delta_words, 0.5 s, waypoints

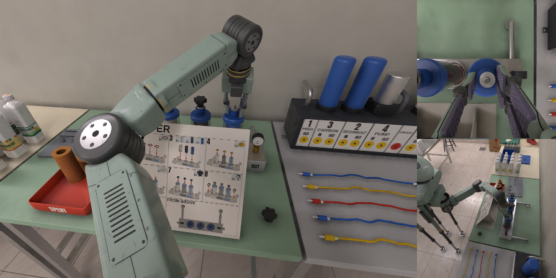R 86 313 575, 4 94 34, 99 0 -13, 33. Base. Camera 544, 0 61 79, 100 0 0

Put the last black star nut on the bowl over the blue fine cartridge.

R down 1 tipaway 0 open 11 B500500500
